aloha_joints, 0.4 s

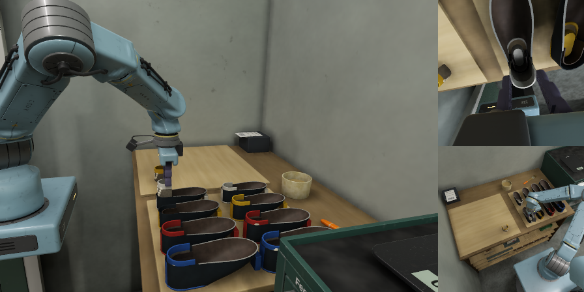R joints 59 53 78 125 -83 73 36, 452 -44 103, -2 -1 -100, -3 -100 1, 39. Torso joints 468. Camera 357 -820 416, 29 92 -28, 96 -29 3
[1.031, 0.925, 1.359, 2.189, -1.449, 1.274, 0.634, 0.54, 0.468]

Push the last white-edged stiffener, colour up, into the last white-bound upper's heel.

[1.007, 0.951, 1.312, 2.210, -1.490, 1.234, 0.686, 0.46, 0.468]
